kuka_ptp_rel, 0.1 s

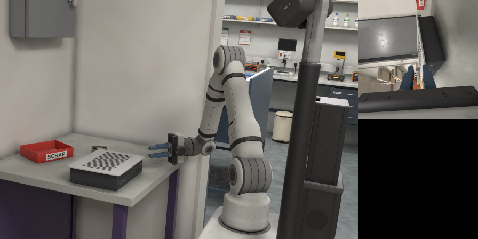R joints 54 31 131 -101 -89 -72, 442 -158 77, 70 71 -7, -5 -6 -100, 18. Torso joints 389. Camera -110 1328 544, 29 -93 -21, -95 -31 8

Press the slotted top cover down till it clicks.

PTP_REL {A1 -0.90, A2 -2.07, A3 0.23, A4 0.58, A5 0.72, A6 1.59}
GRIP(0.5)
